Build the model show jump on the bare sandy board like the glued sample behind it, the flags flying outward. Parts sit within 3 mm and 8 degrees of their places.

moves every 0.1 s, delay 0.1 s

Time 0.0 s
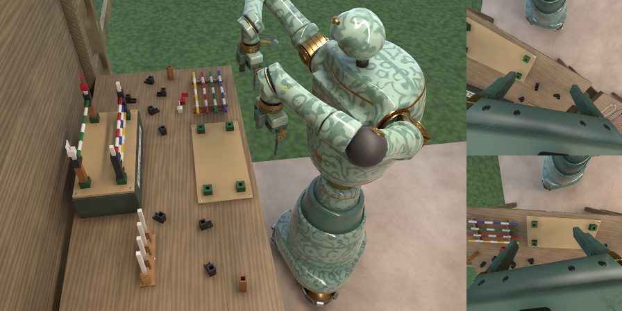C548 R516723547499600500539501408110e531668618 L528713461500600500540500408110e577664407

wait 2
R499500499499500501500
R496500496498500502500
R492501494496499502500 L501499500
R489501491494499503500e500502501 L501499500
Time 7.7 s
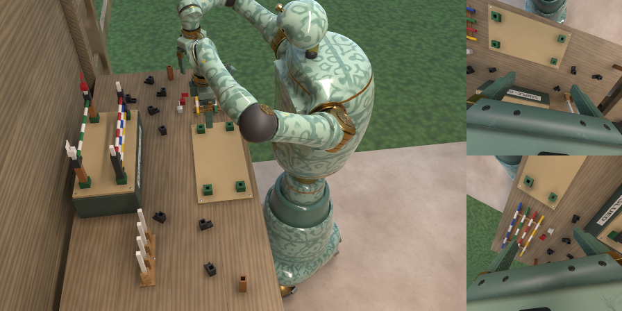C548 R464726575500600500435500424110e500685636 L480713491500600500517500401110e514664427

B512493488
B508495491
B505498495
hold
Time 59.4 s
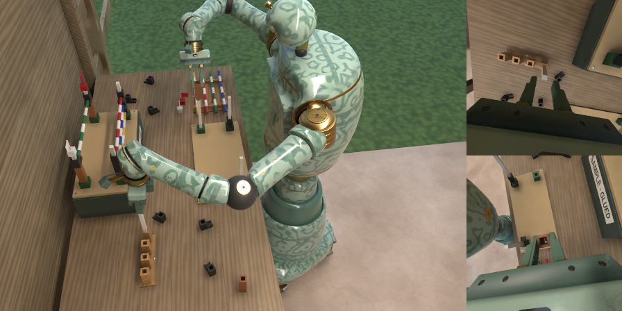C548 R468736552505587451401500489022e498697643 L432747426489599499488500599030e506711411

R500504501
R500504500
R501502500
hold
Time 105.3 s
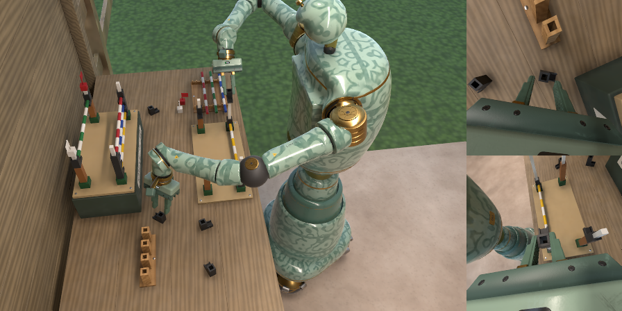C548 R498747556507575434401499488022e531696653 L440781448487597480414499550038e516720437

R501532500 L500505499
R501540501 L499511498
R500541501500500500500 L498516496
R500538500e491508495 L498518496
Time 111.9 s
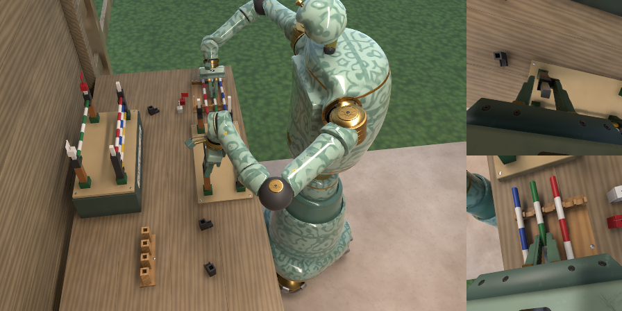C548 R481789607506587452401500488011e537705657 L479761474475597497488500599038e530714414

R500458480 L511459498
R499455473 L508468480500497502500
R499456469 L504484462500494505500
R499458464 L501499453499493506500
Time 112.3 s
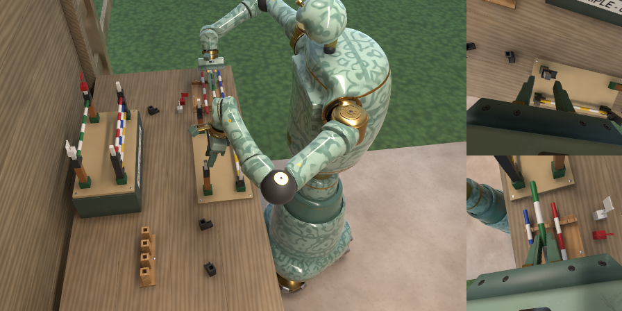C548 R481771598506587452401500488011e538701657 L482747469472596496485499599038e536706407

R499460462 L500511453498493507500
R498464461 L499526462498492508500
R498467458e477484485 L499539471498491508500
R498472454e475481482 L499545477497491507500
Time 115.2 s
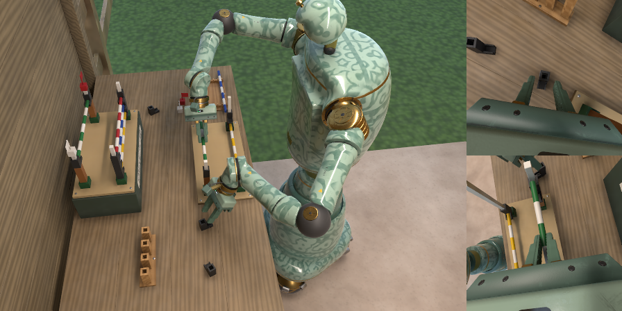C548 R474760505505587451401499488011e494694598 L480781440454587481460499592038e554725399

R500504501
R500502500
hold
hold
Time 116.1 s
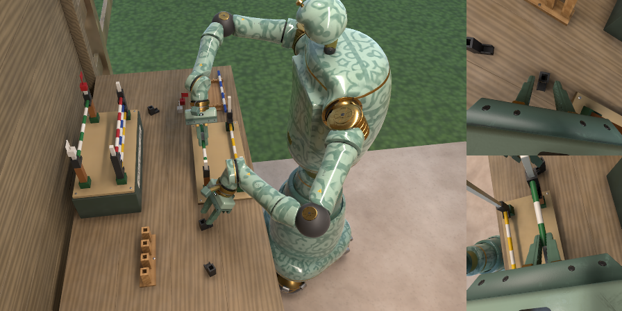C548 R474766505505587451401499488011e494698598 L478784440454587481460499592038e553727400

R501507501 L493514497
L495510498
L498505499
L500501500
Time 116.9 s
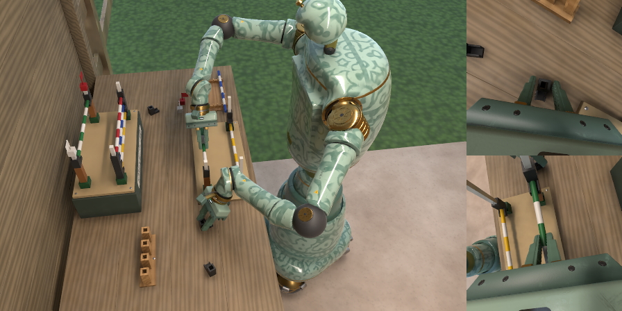C548 R474768505505587451401499488028e494699597 L475790438453586481460499592021e553729401

R501500500
R501498501 L501498500
R500490505 L501489500
R499481512 L501477502500499500500
R502477526 L505466506500494500500
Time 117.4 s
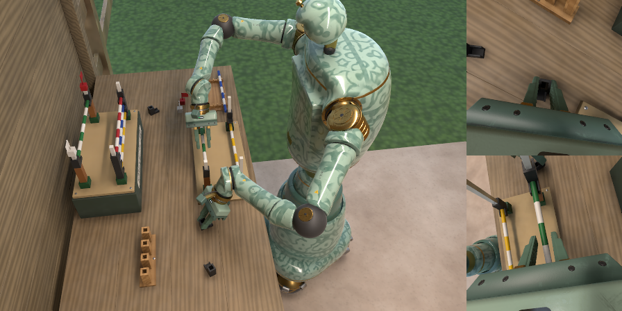C548 R474766507505587451401499488028e494696600 L475787438453586481460499592021e553727400

R505477540 L509460510500488500500
R506479548 L510460512500484500500
R507483551 L510463512500481499500
R508486552e523490546 L510464513500480499500
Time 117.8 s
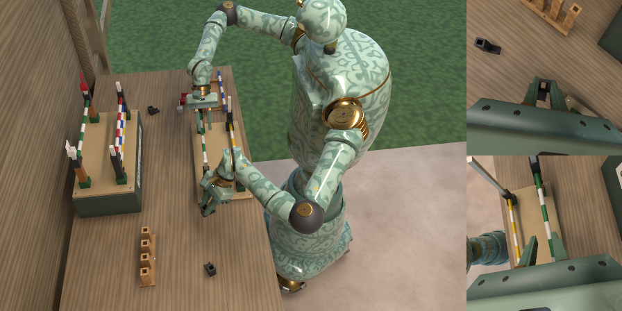C548 R475757521505587451401499488028e499692614 L478773442456586474447498585021e549723401

R509487553501500499500 L510464513500480500500
R509488554 L511464514499481500500
R509491554 L512465516500481499500
R508494554 L513466517500480499500
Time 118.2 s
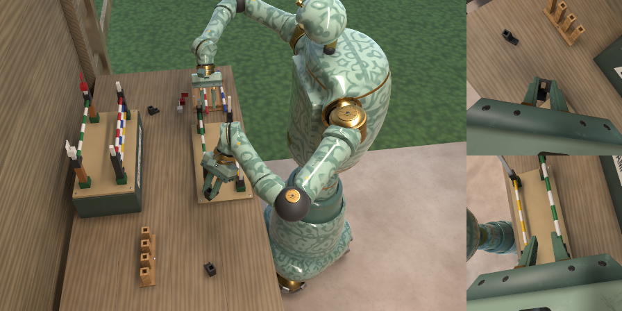C548 R479751547505587451401499489028e514690638 L483756448467586462423498563021e536710407

R508498554 L514468518500480499500
R509505554 L516472521500480499500
R509511553 L519476525500480500500
R508517551 L521485529500480500500
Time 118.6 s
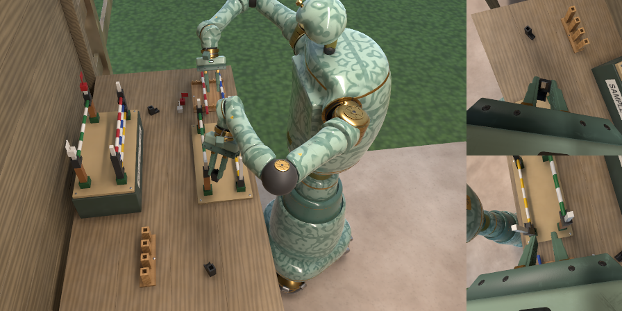C548 R483751570505587451401499489028e530695653 L489743457480587454407499538021e528689417

R507523549 L522495532500480499500
R507528548 L523499533500480499500
R507530547 L523499534500481500500
R507531545 L523499534501482500500
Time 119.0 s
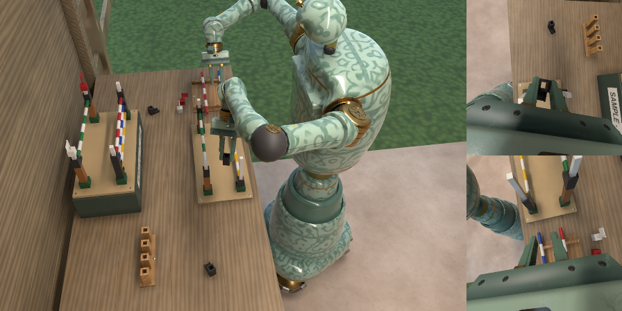C548 R487762591506587451401500488028e543702660 L499741470494586450400499509021e522676432

R507532543 L523500532501483499500
R507533538 L517502525501488499500
R506532532 L511503517500494500500e494500515
R504526520 L505503508e496503507
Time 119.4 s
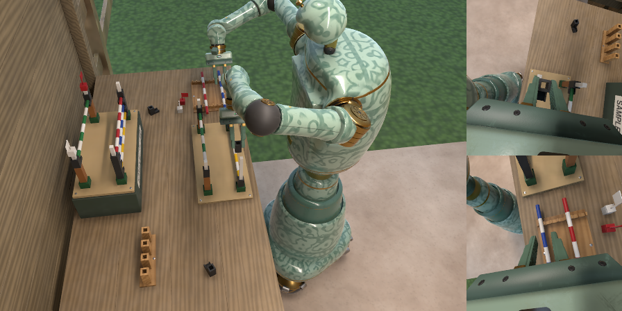C548 R490776609506587451401501488028e551705662 L508741482505587450401499488021e519672443

R503518509 L502501502
R501509503 L501500500501500500500
hold
hold
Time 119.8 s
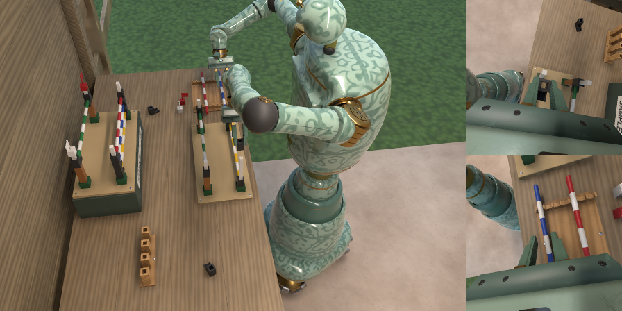C548 R491783614506587452401501488028e550706662 L509742484505587451401499487021e519672443

L500499500
hold
hold
L501501490
L502503482
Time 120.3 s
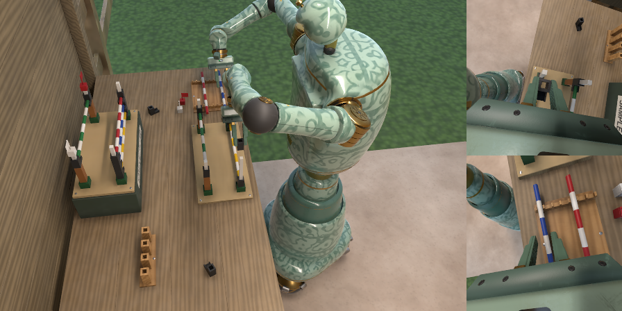C548 R491783614506587452401501488028e550706662 L508742482505587451401499488021e519672442

L503506481499500499500
L503507485
L502506492
L501504498
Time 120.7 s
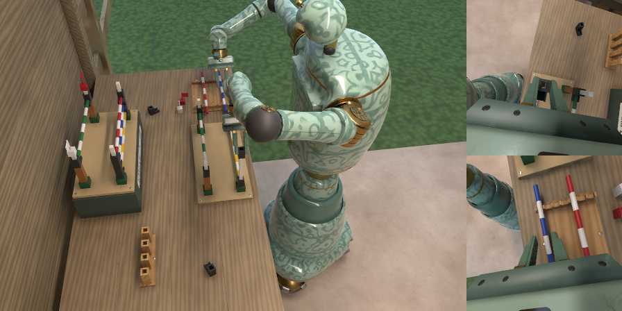C548 R491783613506587452401501488028e550706662 L509745476506586450401500488021e521674436

L500504500
L500504500
hold
hold
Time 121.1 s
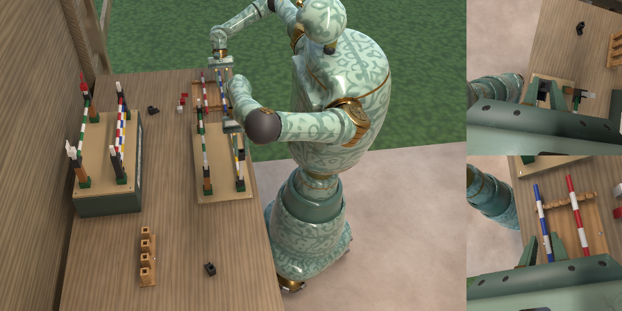C548 R491783613506587452401501488028e550706662 L509746476506586450401500488021e520675436

L501500500
hold
L500501500
L500509500
R501501499 L500520500501501500500
R501505497 L500532500e491528497
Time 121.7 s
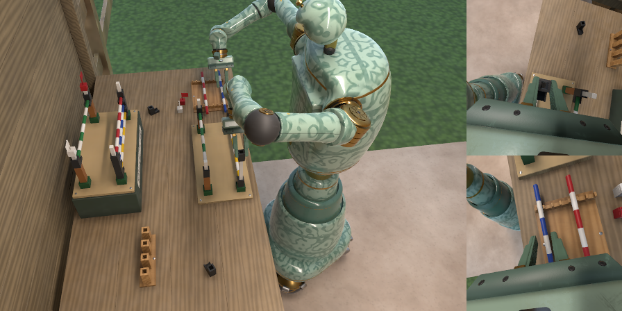C548 R491783613506587452401501488028e550706662 L509749476506586450401500488021e519679436

R501510494 L500540500e490536499
R501515491499500501500 L501542500e491535502
R501518490 L501537500e494531501
R501515492 L501527501e496524501
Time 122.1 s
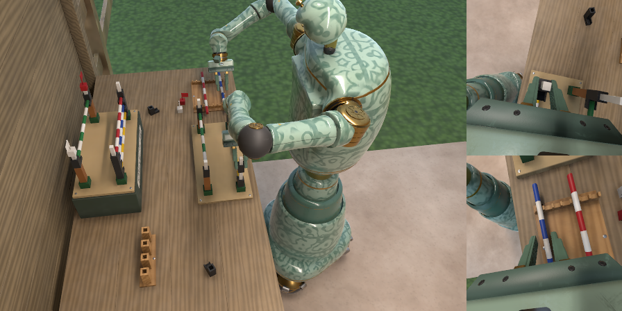C548 R491788611506587451401500488028e547706661 L509766476506587451401500488021e515694437

R501509494 L500516501e498515501
R501505497 L500508500
hold
hold
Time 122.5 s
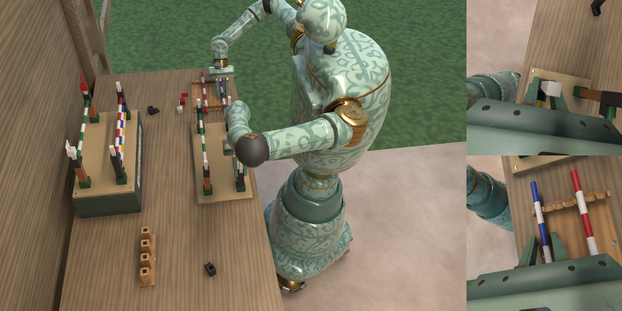C548 R492792608506587451401500488028e545707660 L509772476506587451401500488021e515698437

R500499500500500500479 L501500500500500500516
hold
hold
hold
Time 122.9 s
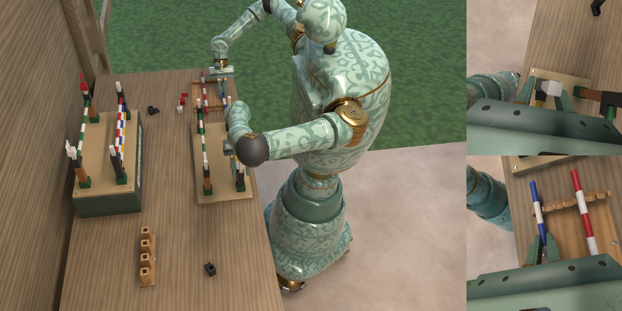C548 R492792608506587451401500488011e545707660 L509773476506587451401500488037e515698437

R500498500 L500498500
R500489500500500500496 L500490505
R501477498 L500481507
R502464492 L505475495500498500500
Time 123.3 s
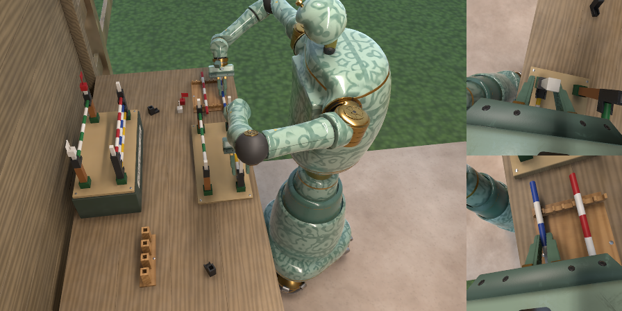C548 R491787608505587451401499488011e548706661 L509769478506587451401500488037e514694438

R503454483 L510474478500496500500
R504449477 L506481461500494500500
R505450474 L497490451500493500500e526499456
R504451473 L488495448500493500500e527505459
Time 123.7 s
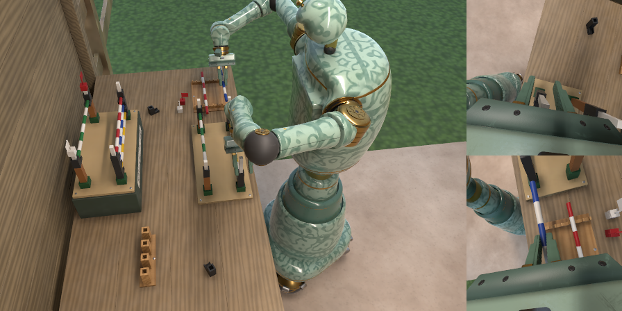C548 R492766599505587451401499489011e551704662 L510760464509587452402499481037e523688424

R504452473 L480498449500493500500e525508466
R505453471 L475500452499493500500
R505456467 L473502453499493500500
R505459462 L472505453499493500500
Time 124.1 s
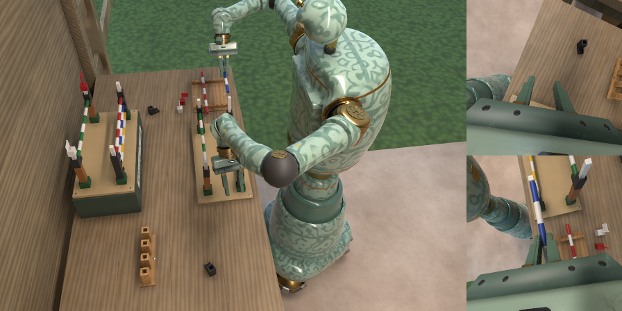C548 R494746586505587451401499489011e546700661 L500760443515587453405500470037e532692412

R506463458 L474509452500493500500
R507469455e471479484 L476514453500494501500
R507474453e469476480 L478518453499494501500
R508480450 L481522454499493500500
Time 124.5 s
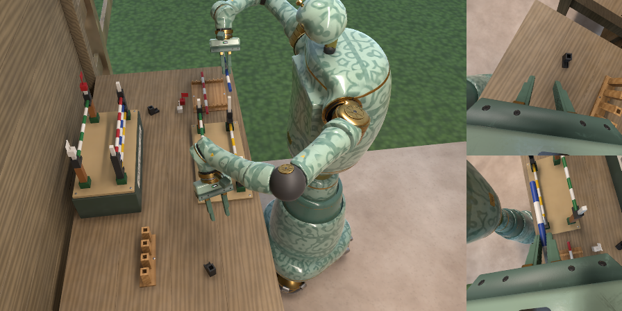C548 R496732567505587451401499489011e533691654 L489766423520587455408500460037e536699407

R508485448 L483525456499493500500
R508490445 L485528458499494501500
R507495445 L489527463500495501500
R508500445 L494522473500497501500
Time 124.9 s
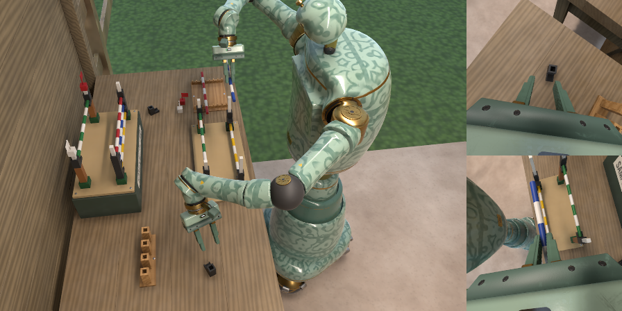C548 R499727543505587451401499489011e517683639 L483777405525587457413501451037e535708408

R508503445e469486454 L498516484
R507506446 L499509493499500501500
R507511447 L500503498
R506522453
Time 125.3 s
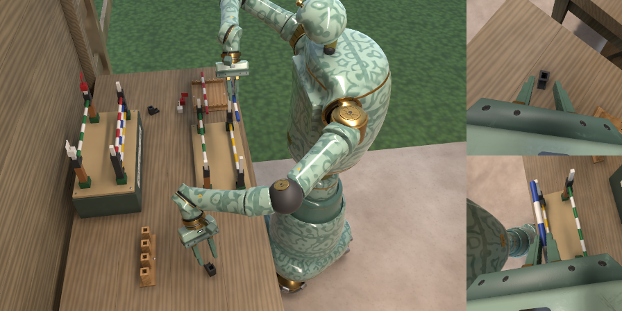C548 R502730519505587451401499488011e504678618 L482782400525587457413500450037e535711408

R505533461
R503545476
R501552491
R500554500
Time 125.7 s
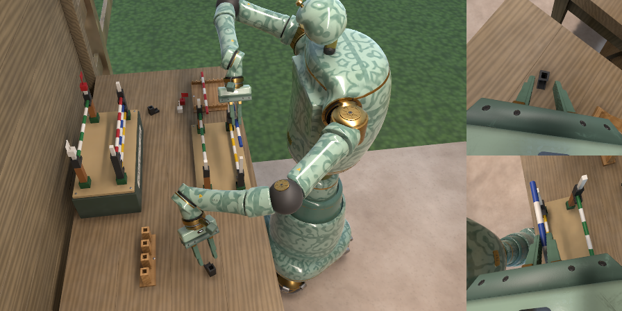C548 R504748508505587450401499488011e497686606 L482782400524587457413500450037e535711408

R499551502
R499539501e496519495
R500525501
R501512501
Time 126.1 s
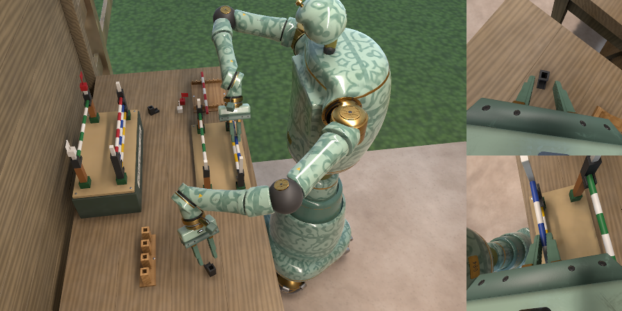C548 R504765508505587450401499488011e495695604 L482782400524587457413500450037e535711408

hold
hold
hold
R500504501501500499500
R500509501
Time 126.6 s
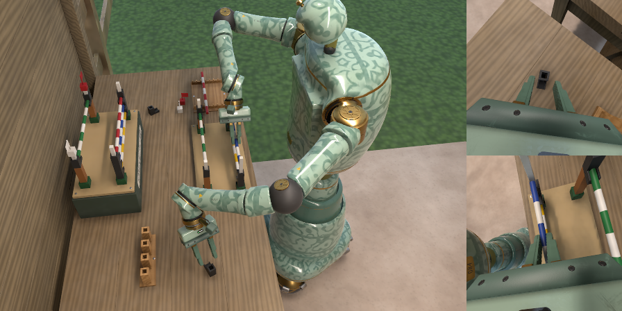C548 R504766508505587450401499488011e495695604 L482782400524587457413500450037e535711408

R500509500
R500505500
R500504500
R501504500
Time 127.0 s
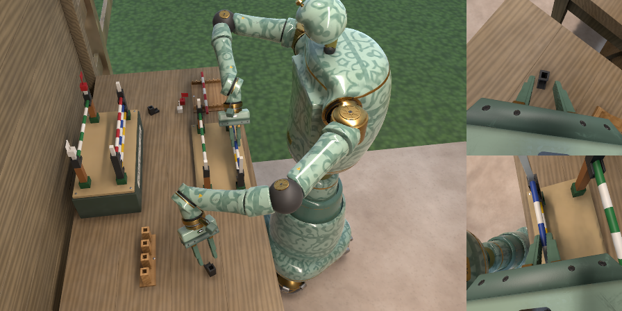C548 R504769508506587451401500488011e495697603 L482782400524587457413500450037e535711408

hold
hold
hold
R500507501 L502505497
R500515501500500501500 L504511494
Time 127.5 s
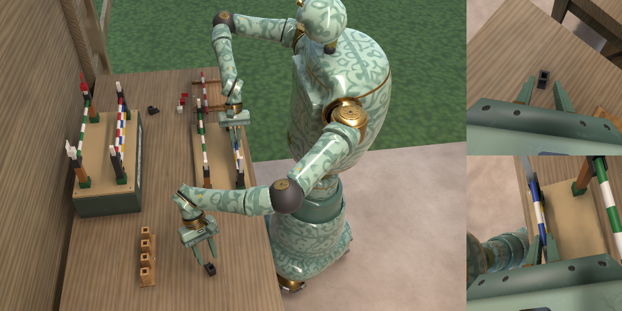C548 R504771508505587451401499488011e495699603 L482782400524587457413500450037e536711408

R501516500 L505516492
R501512500 L506516491
R500507501 L506514493
L504509495
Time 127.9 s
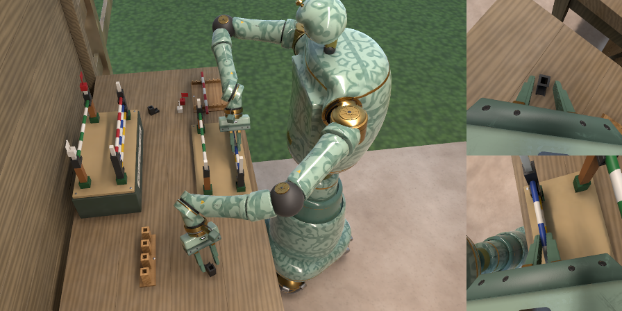C548 R504777509505587451401499488011e494702602 L484789397525587457413500450037e537715407

L502505498
hold
hold
R501500500500500500517 L500499500500500500476
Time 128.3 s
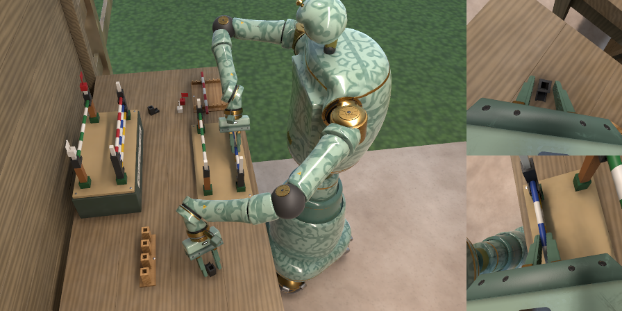C548 R504777509505587451401499488011e494702603 L485791396524587457413500450037e537716407

hold
hold
hold
R500498501 L500498501
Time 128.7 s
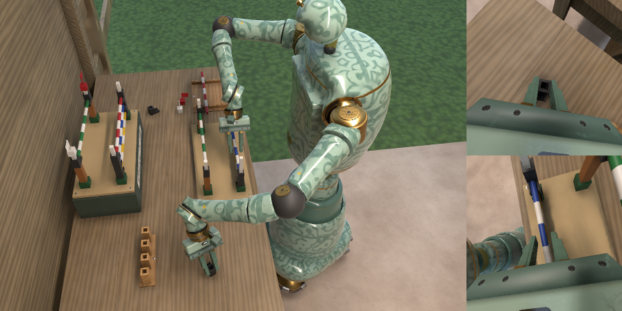C548 R504777509505587451401499488028e494703602 L485791396525587457413500450021e537716407

R500490505 L500490501
R497481510500500500510 L501480502500500500490
R484474515500502500500 L504469510500501500500
R470471518500505500500 L506461519500503500500
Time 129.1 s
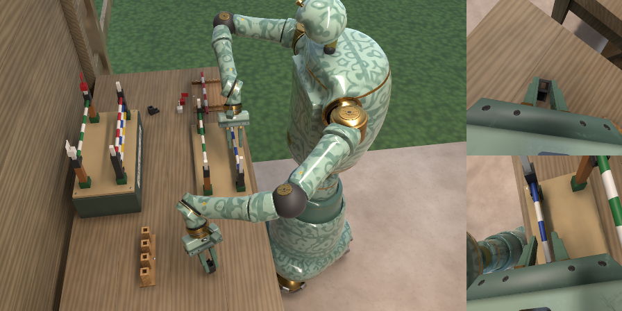C548 R501770513504587451401499489038e496698608 L485783398524587457413499451021e539711405

R459472518500509500500 L507457525500504500500
R455475517500512500500 L508458528500505499500
R453477518500514500500e507487514 L508459530500505499500
R453478519500514500500 L508460531500505499500
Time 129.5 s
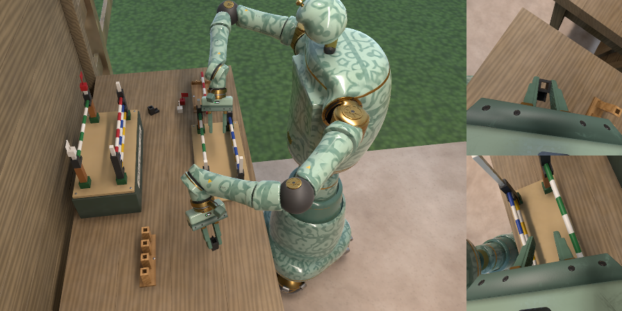C548 R482759521496587451400499506038e499692616 L488765409520587455409499458021e541701403

R453480521500514500500 L509461532500505499500
R453482523500514501500 L509462534500505499500
R454486526500514501500 L510465536500505499500
R454489529500515500500 L510468539500505499500
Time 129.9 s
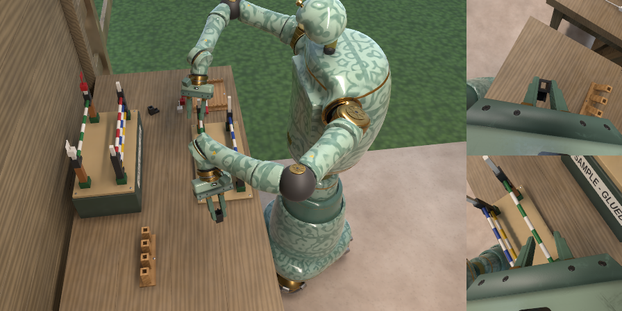C548 R461751531486587453404499527038e502690620 L492749424516587453406499465021e540689406

R456494532500515500500 L511475542500505499500
R458500535500514501500 L512482546500505499500
R462508538501514501500 L513490549500505500500
R466514540501514501500 L513497549501505500500
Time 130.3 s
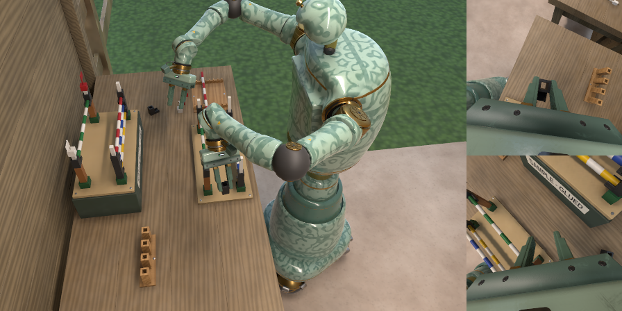C548 R445750544477587456411499545038e503691623 L497741440513587452404499472021e536681411

R468519541500515500500 L513500550501505499500
R471522541500514500500e504509508 L513500551501505499500
R473525542500514501500 L514500551500505500500
R475527541500514501500 L514500550500506500500e480494535
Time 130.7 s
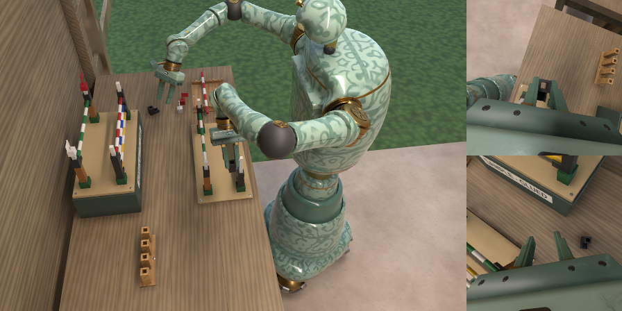C548 R430761565468587463424499565038e505696627 L503741464509586451402499481021e526673427

R477530541501515501500 L513500547501505500500
R478530540501514501500 L511501541501504499500
R479530536500512500500 L508502531501503500500
R481528531500509500500 L505503520
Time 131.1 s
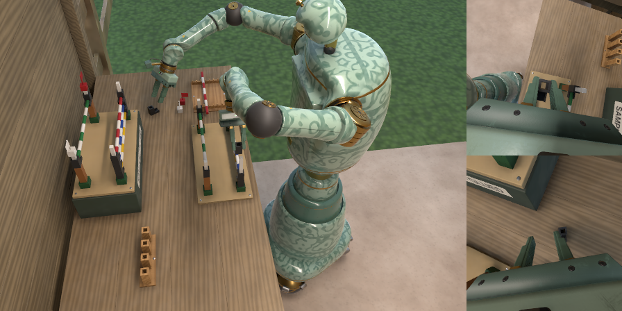C548 R420774583461587470438499579038e505704628 L508741481506587450401499487021e520671441

R486522519500505501500 L503502508
R491516508 L501501502
R496507502
hold
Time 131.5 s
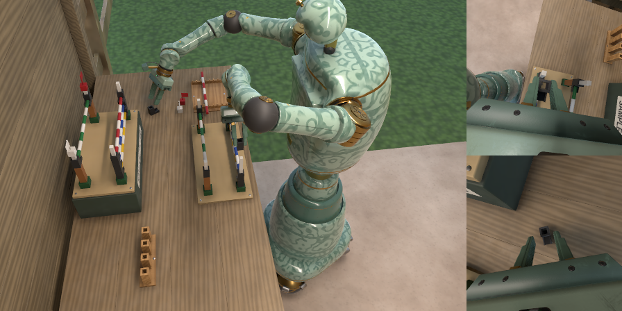C548 R416781588459587472442498581038e504710626 L508742483506587451401499487021e519671443

hold
R501500500
L501500498
L502501491500501499500
L503503484
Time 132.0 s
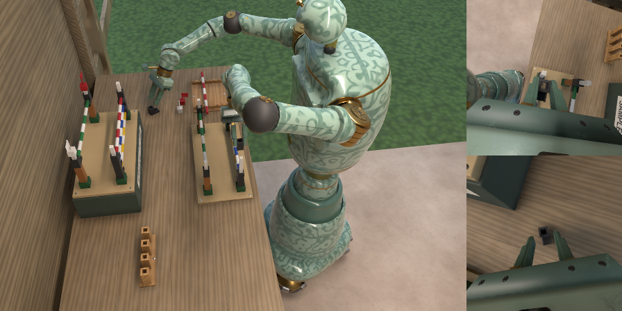C548 R416781588459587472442498581038e504710626 L508742483506587451401499487021e519672443

L504506483
L503507486
L502506492499500500500
L501504498
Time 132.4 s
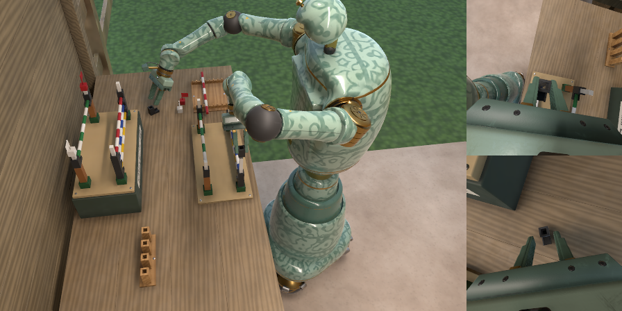C548 R416781588459587472442498581038e504710626 L509744476506587451401500488021e521674436

L500504500
L500504500
hold
L501500500
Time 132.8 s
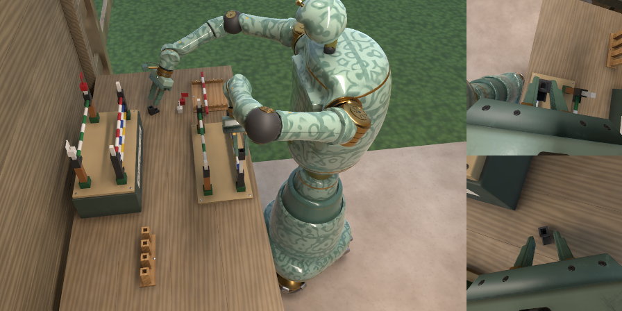C548 R416781588459587472442498581038e504710626 L509746476506587450401500488021e520675436

hold
hold
R498505498 L500510500e496512498
R495511496 L500521500501500501500
